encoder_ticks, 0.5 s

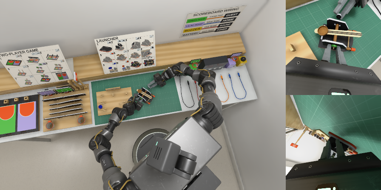R joints 26 47 -52 67 -43 31 -34, 487 -296 41, 27 83 -50, -72 -17 -67, 17. L joints 48 2 -88 73 -31 -22 -127, 455 -161 44, 15 -64 -75, -98 -22 -1, 17. Torso joints 904. Base. Camera 177 57 1385, 21 -19 -96, -67 -74 0
2349,2588,1460,2816,1557,2395,1656,17,2590,2074,1041,2878,1699,1797,607,17,904,0,0,2048

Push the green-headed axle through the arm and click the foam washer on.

2341,2588,1466,2835,1563,2380,1665,13,2590,2073,1041,2878,1699,1796,607,0,904,0,0,2048
